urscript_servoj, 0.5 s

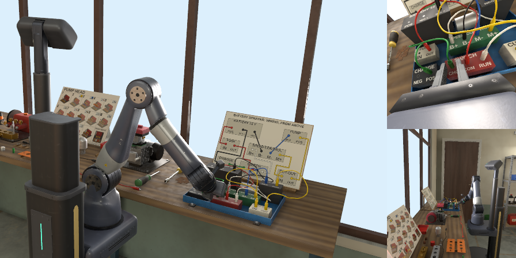R joints 81 30 106 68 60 -126, 296 -367 59, 81 -1 -59, -1 -100 0, 25. Torso joints 364. Base. Camera -975 -823 674, 88 40 -26, 43 -90 7
servoj([1.4194, 0.5178, 1.8446, 1.1913, 1.0385, -2.2010])
rq_move(198)
set_torso([0.364])
set_base([0.000, 0.000, 0.0000])

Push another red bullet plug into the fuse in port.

servoj([1.5037, 0.2470, 1.9200, 1.0955, 1.0453, -2.1135])
